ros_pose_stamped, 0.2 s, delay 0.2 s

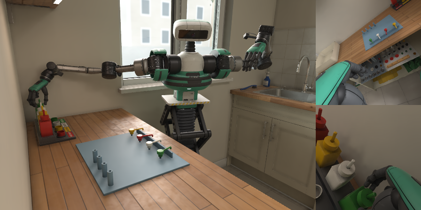R 13 -882 133, 0 -1 -100, 72 -70 1, 43, tips 15 18 124, 24 76 125, 6 75 125, -10 41 63, -21 39 59. L 299 236 337, 0 0 -100, -46 89 0, 96, tips 15 12 123, 21 -106 124, 4 -106 125, -13 -107 122, -28 -104 102. Base. Camera 1295 -510 438, -94 23 -26, 23 97 0
right_pose: {position: {x: 0.0126, y: -0.8816, z: 0.1326}, orientation: {x: 0.921, y: 0.389, z: -0.002, w: 0.005}}
right_gripper: {position: 0.0427}
right_thumb: {thumb_x: 0.0150, thumb_y: 0.0178, thumb_z: 0.1245}
right_index: {index_x: 0.0240, index_y: 0.0756, index_z: 0.1254}
right_middle: {middle_x: 0.0059, middle_y: 0.0754, middle_z: 0.1255}
right_ring: {ring_x: -0.0099, ring_y: 0.0408, ring_z: 0.0634}
right_little: {little_x: -0.0213, little_y: 0.0393, little_z: 0.0589}
left_pose: {position: {x: 0.2987, y: 0.2357, z: 0.3373}, orientation: {x: 0.238, y: -0.971, z: 0.001, w: 0.001}}
left_gripper: {position: 0.0960}
left_thumb: {thumb_x: 0.0151, thumb_y: 0.0120, thumb_z: 0.1231}
left_index: {index_x: 0.0211, index_y: -0.1057, index_z: 0.1242}
left_middle: {middle_x: 0.0040, middle_y: -0.1062, middle_z: 0.1253}
left_ring: {ring_x: -0.0125, ring_y: -0.1069, ring_z: 0.1215}
left_little: {little_x: -0.0281, little_y: -0.1044, little_z: 0.1022}
base: {forward: 0.0000, left: 0.0000, turn_left: 0.000}

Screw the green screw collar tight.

right_pose: {position: {x: 0.0118, y: -0.8815, z: 0.1326}, orientation: {x: 0.920, y: 0.392, z: -0.002, w: 0.005}}
right_gripper: {position: 0.0270}
right_thumb: {thumb_x: 0.0150, thumb_y: 0.0253, thumb_z: 0.1245}
right_index: {index_x: 0.0240, index_y: 0.0681, index_z: 0.1254}
right_middle: {middle_x: 0.0059, middle_y: 0.0704, middle_z: 0.1255}
right_ring: {ring_x: -0.0099, ring_y: 0.0403, ring_z: 0.0654}
right_little: {little_x: -0.0210, little_y: 0.0392, little_z: 0.0591}
left_pose: {position: {x: 0.2985, y: 0.2360, z: 0.3374}, orientation: {x: 0.238, y: -0.971, z: 0.001, w: 0.001}}
base: {forward: -0.0001, left: -0.0001, turn_left: 0.000}
